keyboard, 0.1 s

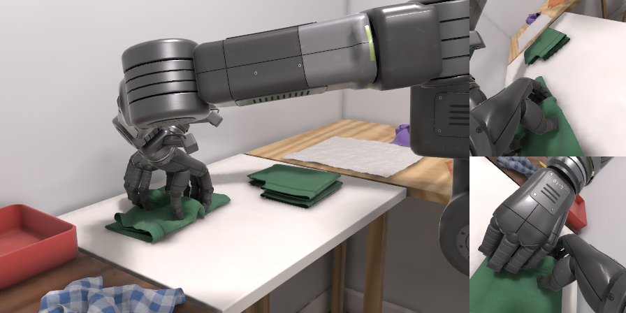R -164 390 1051, -2 100 -1, -63 -2 -78, 48, tips 15 15 125, 21 78 125, 4 78 126, -12 76 122, -28 78 109. L -88 390 992, 1 100 2, -63 2 -78, 47, tips 14 -16 124, 21 -78 125, 4 -77 126, -12 -77 122, -28 -78 109. Base. Camera 408, 0 27 96, 100 1 0

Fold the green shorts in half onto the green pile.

R> x25 thumb 1 9 -2 index 0 -4 -1 middle 0 -3 -1 L> x23 thumb 1 -9 -2 index 0 5 -1 middle 0 3 -1
